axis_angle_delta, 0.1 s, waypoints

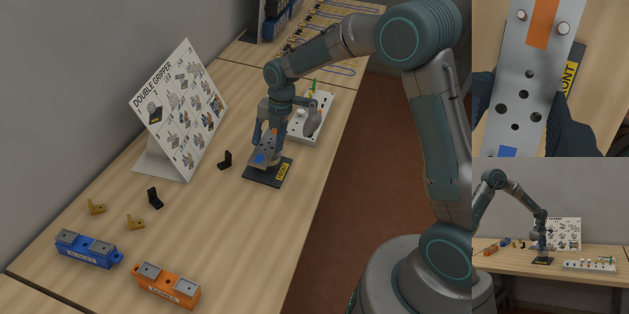R 542 -169 964, -4 -1 -100, -97 -22 5, 56. Base. Camera 152 609 1695, 42 -61 -67, -81 -59 3

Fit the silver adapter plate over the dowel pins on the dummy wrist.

position: 0.1 0.0 -0.7; rotation: 0.22 0.97 -0.06 0.4; gripper: 4.6
